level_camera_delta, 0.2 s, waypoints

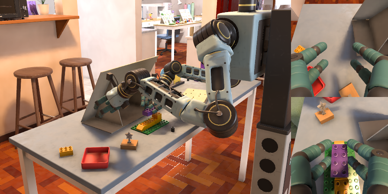R 12 459 1179, -51 64 -57, -75 0 66, 26, tips 19 -21 131, 19 21 131, -19 22 131, -19 -22 131. L -159 406 1032, -59 66 46, 62 1 78, 44, tips 19 30 131, 19 -30 131, -19 -30 131, -19 30 132. Base. Camera 1353, 0 33 94, 100 1 0

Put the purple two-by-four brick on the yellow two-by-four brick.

R494508492500495500499t500500500i500500500m500493498r500507498 L500500500500500500500t500500500i500500500m500500500r500500500 B500500500
